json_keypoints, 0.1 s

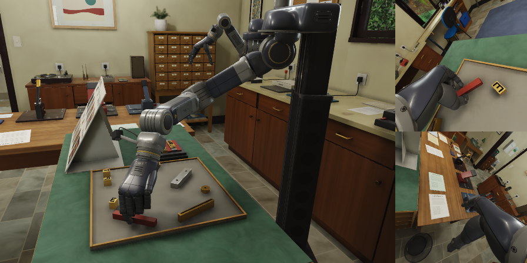R 340 -401 312, 0 0 -100, 97 -26 0, 96, tips 15 -12 123, 21 106 124, 4 106 125, -13 107 122, -28 104 102. L 469 568 28, 0 1 -100, -24 -97 -1, 13, tips 15 -28 124, 16 -67 125, 6 -44 73, -10 -40 65, -21 -39 59. Base. Camera 297 1156 446, 3 -95 -32, -100 -4 2
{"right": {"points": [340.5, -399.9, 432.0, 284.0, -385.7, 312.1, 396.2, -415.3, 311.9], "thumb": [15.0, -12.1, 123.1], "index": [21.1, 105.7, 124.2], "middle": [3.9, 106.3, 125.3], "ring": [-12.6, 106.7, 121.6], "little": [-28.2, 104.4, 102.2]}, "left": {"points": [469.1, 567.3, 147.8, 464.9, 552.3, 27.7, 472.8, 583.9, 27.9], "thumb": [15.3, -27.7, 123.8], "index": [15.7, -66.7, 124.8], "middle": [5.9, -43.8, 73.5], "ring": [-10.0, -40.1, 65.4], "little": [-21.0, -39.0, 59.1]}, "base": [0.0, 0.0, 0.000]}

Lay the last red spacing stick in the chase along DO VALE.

{"right": {"points": [340.4, -400.2, 431.9, 283.9, -385.9, 312.0, 396.1, -415.5, 311.8], "thumb": [14.9, -12.0, 123.1]}, "left": {"points": [469.0, 566.7, 144.4, 465.3, 553.3, 24.4, 472.4, 581.7, 24.5], "thumb": [15.3, -32.7, 122.8], "index": [15.7, -62.7, 123.8], "middle": [5.9, -43.7, 72.5], "ring": [-10.0, -40.1, 64.5], "little": [-21.0, -39.0, 58.1]}, "base": [-0.1, 0.1, 0.000]}
